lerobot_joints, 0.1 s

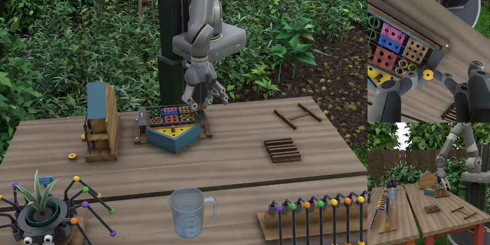R joints 29 15 -19 138 2 33 -147, 303 -256 109, 0 0 -100, 14 99 0, 21, tips 0 -25 176, 30 101 174, 0 19 178, -30 94 176. Torso joints 764. Base. Camera 1219 -1091 863, -64 53 -56, 65 76 -4
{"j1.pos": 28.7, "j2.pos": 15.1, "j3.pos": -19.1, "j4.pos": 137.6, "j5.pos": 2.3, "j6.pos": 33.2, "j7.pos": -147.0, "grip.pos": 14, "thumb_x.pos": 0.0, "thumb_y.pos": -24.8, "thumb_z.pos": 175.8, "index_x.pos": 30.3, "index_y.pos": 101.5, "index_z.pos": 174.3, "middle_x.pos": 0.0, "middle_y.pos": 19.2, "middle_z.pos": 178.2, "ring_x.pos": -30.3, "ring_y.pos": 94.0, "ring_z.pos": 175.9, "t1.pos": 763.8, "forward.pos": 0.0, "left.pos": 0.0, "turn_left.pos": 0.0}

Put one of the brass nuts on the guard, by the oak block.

{"j1.pos": 21.7, "j2.pos": 16.1, "j3.pos": -27.0, "j4.pos": 137.5, "j5.pos": 7.4, "j6.pos": 34.2, "j7.pos": -127.0, "grip.pos": 4, "thumb_x.pos": 0.0, "thumb_y.pos": -18.8, "thumb_z.pos": 173.8, "index_x.pos": 30.3, "index_y.pos": 107.3, "index_z.pos": 169.8, "middle_x.pos": 0.0, "middle_y.pos": 9.2, "middle_z.pos": 175.2, "ring_x.pos": -30.3, "ring_y.pos": 94.1, "ring_z.pos": 175.8, "t1.pos": 764.1, "forward.pos": 0.0, "left.pos": 0.0, "turn_left.pos": 0.0}
